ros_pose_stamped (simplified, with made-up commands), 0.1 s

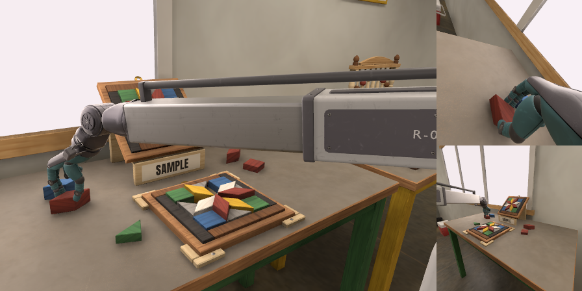R 736 590 881, 0 0 -100, 70 71 0, 33, tips 15 20 122, 23 69 123, 6 69 123, -8 29 69, -16 30 59. Base. Camera -59 554 1281, 86 -39 -34, -40 -92 5
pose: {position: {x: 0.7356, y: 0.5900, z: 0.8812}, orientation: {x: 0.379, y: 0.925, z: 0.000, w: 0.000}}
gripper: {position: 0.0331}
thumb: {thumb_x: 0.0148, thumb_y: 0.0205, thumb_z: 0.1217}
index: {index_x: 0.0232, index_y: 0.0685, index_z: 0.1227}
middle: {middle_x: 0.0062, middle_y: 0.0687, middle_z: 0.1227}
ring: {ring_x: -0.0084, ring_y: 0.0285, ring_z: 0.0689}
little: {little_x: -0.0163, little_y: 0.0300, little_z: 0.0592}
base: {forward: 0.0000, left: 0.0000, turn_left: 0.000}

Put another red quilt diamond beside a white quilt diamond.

pose: {position: {x: 0.7357, y: 0.5897, z: 0.8814}, orientation: {x: 0.379, y: 0.925, z: 0.000, w: 0.000}}
gripper: {position: 0.0186}
thumb: {thumb_x: 0.0155, thumb_y: 0.0350, thumb_z: 0.1185}
index: {index_x: 0.0224, index_y: 0.0601, index_z: 0.1209}
middle: {middle_x: 0.0060, middle_y: 0.0611, middle_z: 0.1204}
ring: {ring_x: -0.0084, ring_y: 0.0285, ring_z: 0.0649}
little: {little_x: -0.0163, little_y: 0.0307, little_z: 0.0587}
base: {forward: 0.0000, left: -0.0001, turn_left: 0.000}
